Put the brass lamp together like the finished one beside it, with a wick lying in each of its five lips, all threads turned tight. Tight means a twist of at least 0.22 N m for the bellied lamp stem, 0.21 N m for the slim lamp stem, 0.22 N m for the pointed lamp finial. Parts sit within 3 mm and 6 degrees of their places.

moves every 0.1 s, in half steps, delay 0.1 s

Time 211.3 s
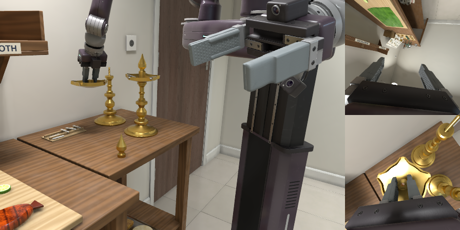C516 R421547525479591534584500554027e461431501 L511508330414532460546513412094e563420349

R485418569505540504500
R485422567505538504500
R488438557505530504500
R491458544505520504500
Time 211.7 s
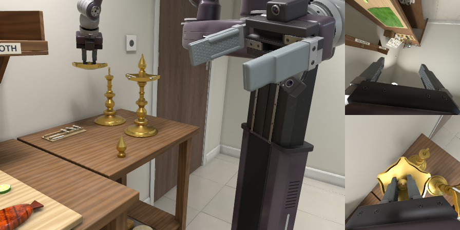C516 R418532539488590542596500529027e461420506 L511508330414532460546513412094e563420349

R495476526504512502500
hold
hold
R503496498
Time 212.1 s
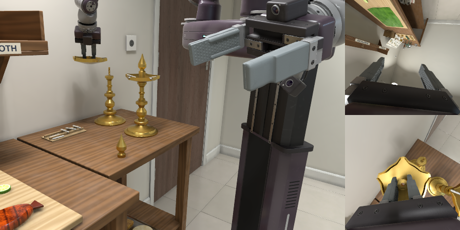C516 R417528544490589545598500522027e461419508 L511508330414532460546513412094e563420349

hold
hold
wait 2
R513496517
R528496537
